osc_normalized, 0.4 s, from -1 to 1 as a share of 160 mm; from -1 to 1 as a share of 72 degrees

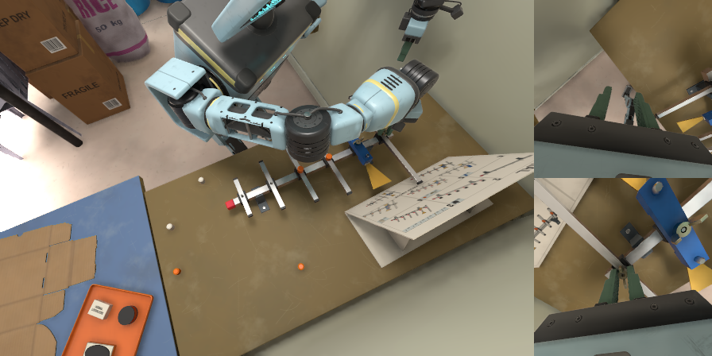R 525 89 112, 0 0 -100, -87 -50 0, 16. L 442 340 192, 0 0 -100, 17 -99 0, 40. Base. Camera 539 -465 779, -31 28 -91, 80 59 -9

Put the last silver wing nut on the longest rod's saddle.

[-0.001, 0.001, -0.035, 0.000, 0.000, 0.000, 1.00, 0.000, 0.000, 0.000, 0.000, 0.000, 0.000, 0.27, 0.000, 0.000, 0.000]
